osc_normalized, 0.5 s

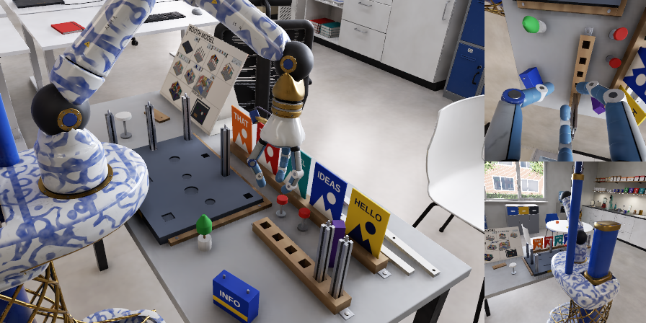R 404 -286 206, -15 -9 -98, 91 -41 -11, 41, tips 0 -29 146, 25 14 147, -25 14 147. Base. Camera -68 -880 735, 46 71 -54, 84 -54 2

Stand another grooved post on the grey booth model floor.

[0.126, -0.566, 0.003, 0.148, -0.133, 0.464, 0.41, 0.000, 0.000, 0.000, 0.000, 0.000, 0.000, 0.000, 0.000, 0.000, 0.000, 0.000, 0.000]
